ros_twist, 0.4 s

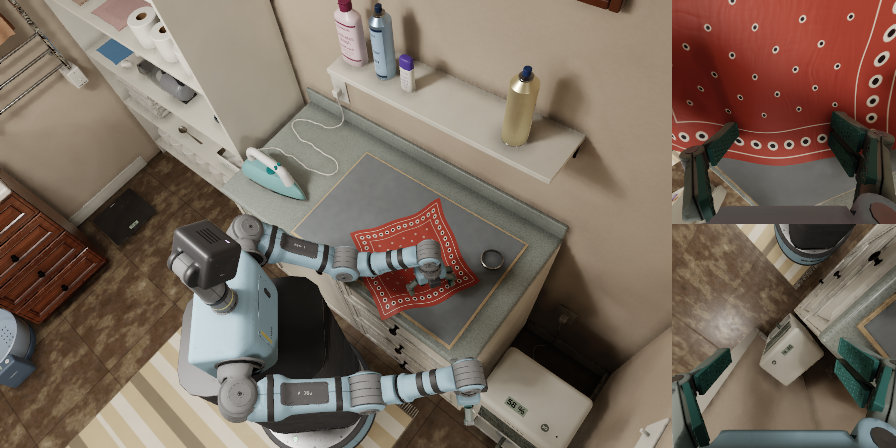R 552 -207 962, -1 1 -100, 2 100 1, 120. L 520 132 882, 0 1 -100, 98 21 0, 108. Camera 453 -453 2319, -13 51 -85, 98 -6 -18

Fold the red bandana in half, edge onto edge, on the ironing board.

right_twist: {linear: {x: -0.012, y: 0.131, z: -0.016}, angular: {x: 0.32, y: 0.21, z: -0.54}}
right_gripper: {position: 0.114}
left_twist: {linear: {x: 0.062, y: 0.052, z: 0.055}, angular: {x: -0.17, y: -0.05, z: -0.04}}
left_gripper: {position: 0.108}
